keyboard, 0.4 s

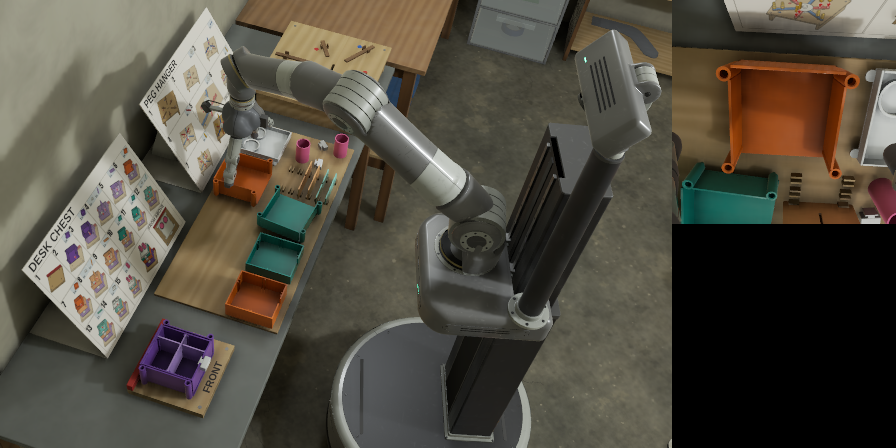R -101 1484 1430, 1 100 -1, 29 1 96, 152, tips 0 -93 176, 30 124 157, 0 91 178, -30 125 157. Base. Camera 1608, 7 77 63, 100 -9 0

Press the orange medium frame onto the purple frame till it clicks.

> d1 f10 w1
